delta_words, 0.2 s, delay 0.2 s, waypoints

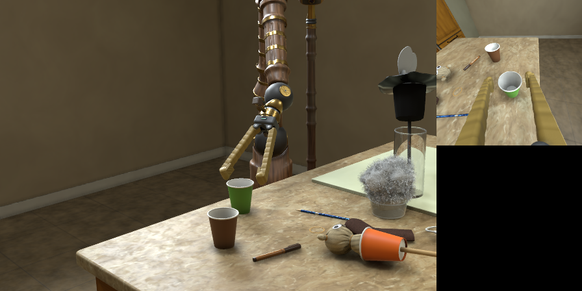R 52 559 1722, -41 60 -69, -86 0 51, 101. Camera 669, -1 26 97, 100 4 0

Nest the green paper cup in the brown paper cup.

R left 10 down 14 near 16 tipaway 0 close 1
